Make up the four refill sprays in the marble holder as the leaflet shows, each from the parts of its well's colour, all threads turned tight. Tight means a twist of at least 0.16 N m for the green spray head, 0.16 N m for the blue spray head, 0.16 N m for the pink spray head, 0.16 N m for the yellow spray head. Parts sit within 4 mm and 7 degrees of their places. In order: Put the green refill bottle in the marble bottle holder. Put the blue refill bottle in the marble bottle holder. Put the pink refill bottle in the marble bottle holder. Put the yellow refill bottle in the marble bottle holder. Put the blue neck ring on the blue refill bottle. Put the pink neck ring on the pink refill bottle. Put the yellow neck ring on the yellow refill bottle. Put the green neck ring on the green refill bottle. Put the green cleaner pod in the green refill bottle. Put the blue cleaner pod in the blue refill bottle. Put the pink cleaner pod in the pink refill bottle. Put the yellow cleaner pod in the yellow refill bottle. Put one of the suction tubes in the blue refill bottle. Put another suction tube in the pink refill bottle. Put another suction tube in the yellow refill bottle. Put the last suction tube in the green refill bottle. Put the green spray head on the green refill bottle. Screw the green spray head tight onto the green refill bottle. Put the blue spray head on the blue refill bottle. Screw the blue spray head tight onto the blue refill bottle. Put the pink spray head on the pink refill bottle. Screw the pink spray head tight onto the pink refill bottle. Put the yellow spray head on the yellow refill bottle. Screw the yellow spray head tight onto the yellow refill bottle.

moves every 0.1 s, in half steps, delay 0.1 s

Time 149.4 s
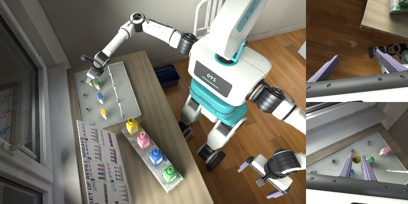C556 R400749455449584518533500594027e479679503 L606732298500600500434500575128e676686313

R576478422
R576478422500500497500
R576480422
R576478422
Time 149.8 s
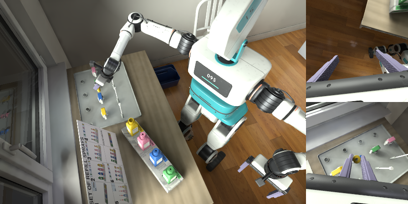C556 R416744438449584517533500594027e477676497 L606732298500600500434500575128e676686313

R574478423
R574478423e483470439
R574478423e485468429
R574476423e488468426
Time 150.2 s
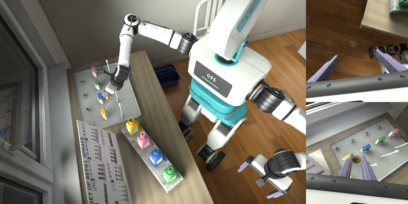C556 R432739421449584517533500594027e473670485 L606732298500600500434500575128e676686313

R572476424
R572476424
R572478424
R574476423
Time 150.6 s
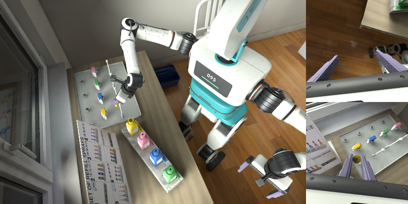C556 R451733402449584518533500594027e471663463 L606732298500600500434500575128e676686313

R572478424
R569484427
R564494434
R539514460e513498450
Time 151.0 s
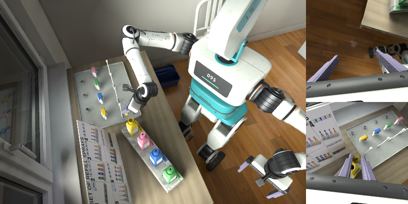C556 R464729387450584518533500594027e473660448 L606732298500600500434500575128e676686313

R513532487
R500526500
hold
hold
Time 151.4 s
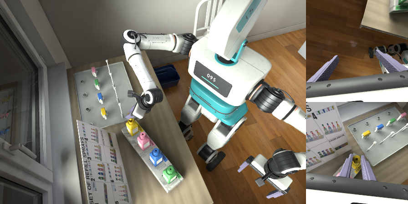C556 R468734384450585517533500594027e474661440 L606732298500600500434500575128e676686313

hold
R498508501
R498514501498500501500
R500514500
R500510500
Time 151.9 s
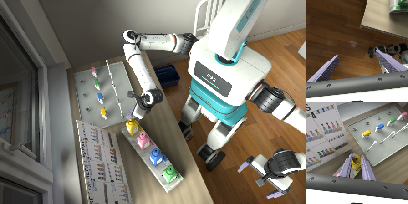C556 R468735384449585517533501594027e474662441 L606732298500600500434500575128e676686313

R500514500
R500518500
hold
R500502500
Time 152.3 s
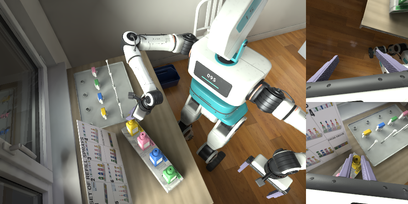C556 R467739384449584517533501594027e474664440 L606732298500600500434500575128e676686313

R500500500
hold
R500504500
R500518500
R500532500
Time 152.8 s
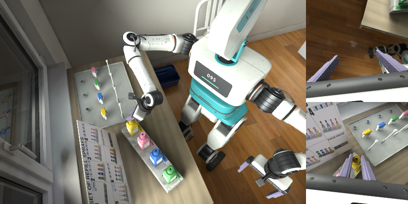C556 R467739384449585517533501594027e473664440 L606732298500600500434500575128e676686313

R500532500
R500522500
R500512500
hold
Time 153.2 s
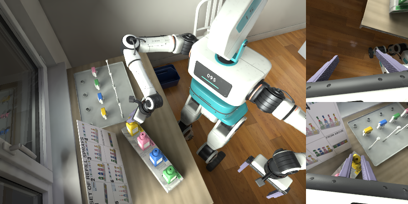C556 R467746384449584517533501594027e473667439 L606732298500600500434500575128e676686313

hold
R500500500500500500517
hold
hold
hold
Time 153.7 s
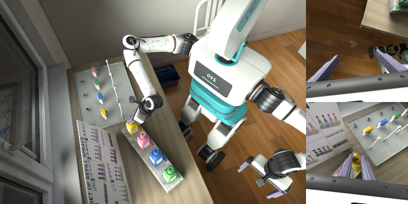C556 R467746384449584517533501594039e473667439 L606732298500600500434500575128e676686313

hold
hold
R500496500
R500474500
R498454507499500498500
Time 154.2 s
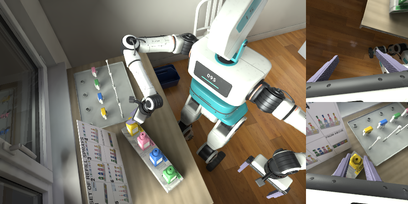C556 R467746384449584517533501594044e473667439 L606732298500600500434500575128e676686313

R484462537497500490500
R465482571495500481500
R456496585492500478500
R456502588492500475500
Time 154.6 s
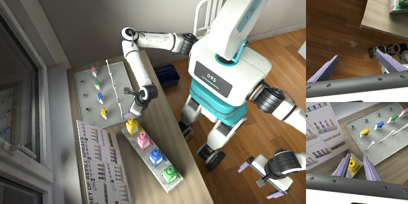C556 R462738395457589514533501594044e470665460 L606732298500600500434500575128e676686313

R457504590492500475500e506518630
R457506590494500477500
R457506590494500477500
R455504589494500477500
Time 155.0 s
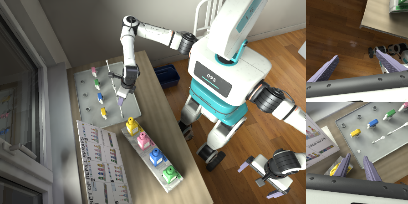C556 R454739412473596508533501595044e472669481 L606732298500600500434500575128e676686313

R455502589494500477500
R457504590495500478500
R459510586495500478500
R463516575495500481500
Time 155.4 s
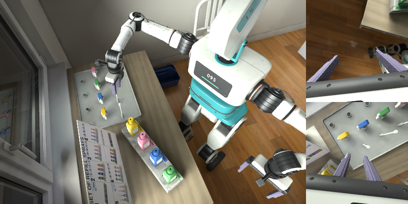C556 R444740434492600502533501595044e480678503 L606732298500600500434500575128e676686313

R477526548498500488500
R491532518
R498522501
hold
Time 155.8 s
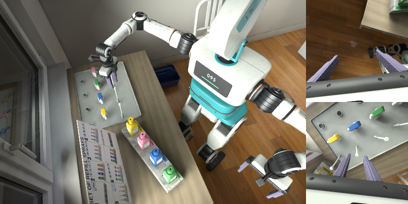C556 R440745443500600500533500595044e481680506 L606732298500600500434500575128e676686313

hold
hold
R502520499500500500486
R502538499
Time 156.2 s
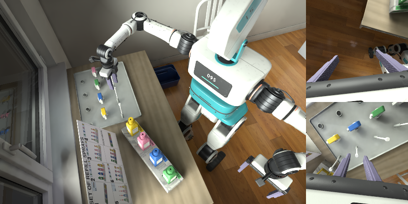C556 R440746443500600500533500595044e481680505 L606732298500600500434500575128e676686313

R500536500
R500526500
hold
R500504500
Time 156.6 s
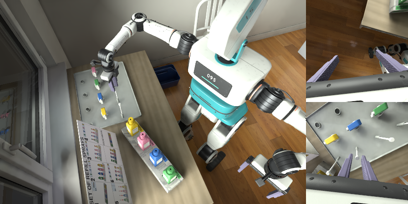C556 R440753443500600500533500595030e481681505 L606732298500600500434500575128e676686313

hold
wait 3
R500500500500500500470
hold
hold
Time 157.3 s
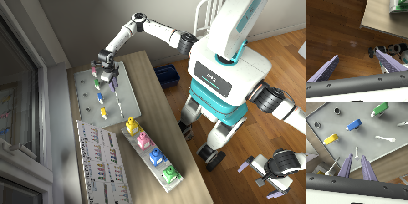C556 R440754443500600500533500595018e481681505 L606732298500600500434500575128e676686313

hold
hold
hold
R500486500
R500462500
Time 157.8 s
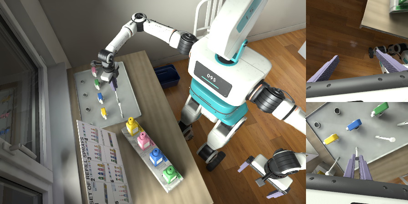C556 R440753443500600500533500595013e481681505 L606732298500600500434500575128e676686313

R500444500
R500434500e502482499
R502430499
R500430500
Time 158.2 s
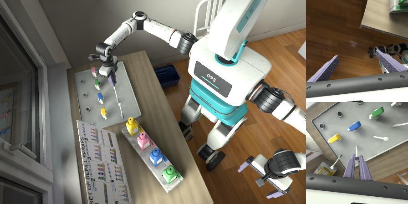C556 R440740443500600500533500595013e481679505 L606732298500600500434500575128e676686313

R502430499
R503428495
R510426484
R517428470
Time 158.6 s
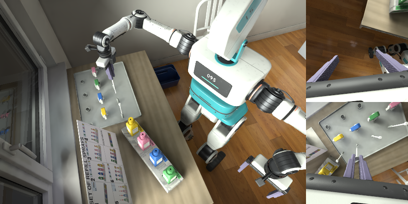C556 R441724442500600500533500595013e480675504 L606732298500600500434500575128e676686313

R527436454
R537450435e487460459
R549464421
R552474413
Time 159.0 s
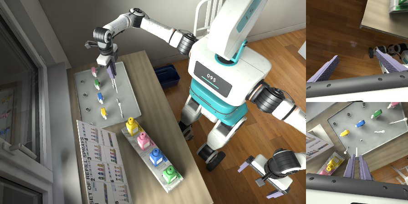C556 R447712430500600501533500595013e478668496 L606732298500600500434500575128e676686313

R555482410499500498500
R556482407
R556482407
R554482409e497466427
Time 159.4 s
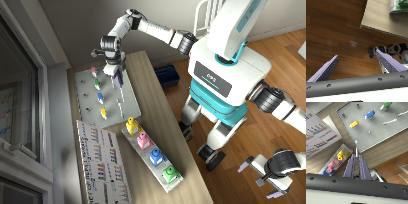C556 R459707410500600501533499595013e474661482 L606732298500600500434500575128e676686313

R555484410e501466426
R555482410e505470421
R554482409e509474417
R556482407499500498500e515476415
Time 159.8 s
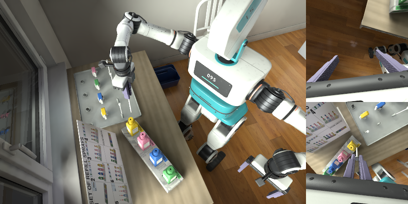C556 R473703387500600501533499595013e475652460 L606732298500600500434500575128e676686313

R554482409e522478414
R555482410e528480415
R554482409e534482412
R554484409e541486412
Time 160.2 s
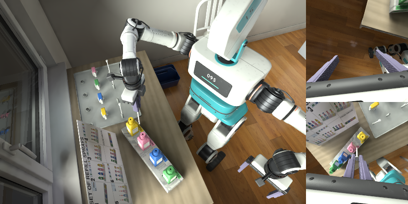C556 R484699369501600501533499594013e479649444 L606732298500600500434500575128e676686313

R556484407e548492411
R556482407497500500500e557494412
R552494415e556500420
R545516426e548510432
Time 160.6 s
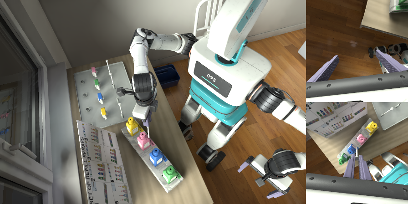C556 R496695349501600501533499594013e490646423 L606732298500600500434500575128e676686313

R529532447
R511540475
R501532494
R498514501
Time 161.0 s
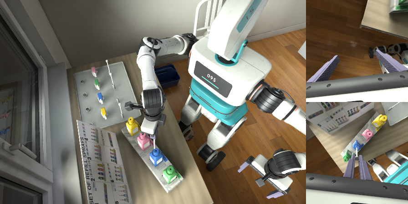C556 R501703339501600500533500595013e496650413 L606732298500600500434500575128e676686313

hold
hold
R507512499
R513524497503500500500
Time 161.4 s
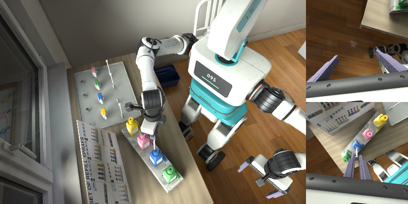C556 R501704339501600500533500594013e495650413 L606732298500600500434500575128e676686313

R510520497
R503512497500500500500
R500514500
R498516501
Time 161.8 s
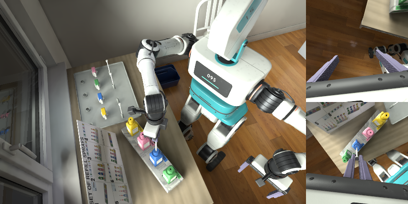C556 R503708339501600501533499595013e495652412 L606732298500600500434500575128e676686313

R498512501
R500504500
hold
hold
R500524500
